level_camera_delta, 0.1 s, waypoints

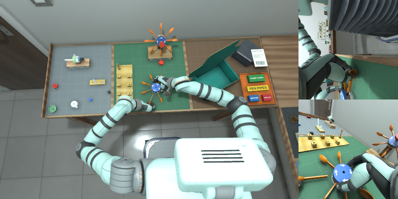R 45 937 339, -34 92 -19, -49 0 87, 49, tips 13 8 104, 17 71 105, 3 69 105. L 3 949 236, 25 81 53, -90 -2 44, 0, tips 13 -35 104, 18 -45 105, 3 -44 106. Base. Camera 967, 0 96 27, 100 0 0

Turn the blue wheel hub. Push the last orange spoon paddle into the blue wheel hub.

R500499500500501500486t500511499i500493500m500496499 L501500506500500500500t501489496i499508497m500504498 B501499500
